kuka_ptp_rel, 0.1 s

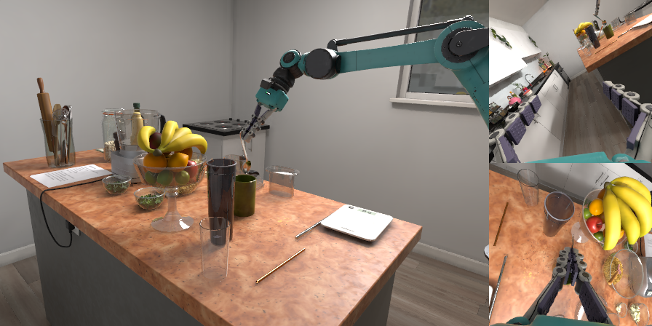R joints 87 35 97 31 74 88, 196 -872 287, 51 -25 -83, -6 -97 25, 1. L joints 12 57 154 86 97 68, 580 35 128, 9 -99 -7, -93 -5 -36, 116. Torso joints 272. Camera 926 -240 463, -73 -64 -26, -66 75 3

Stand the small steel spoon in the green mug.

R: PTP_REL {A1 0.49, A2 2.66, A3 -1.42, A4 1.40, A5 0.31, A6 3.24}
R: GRIP(0.7)
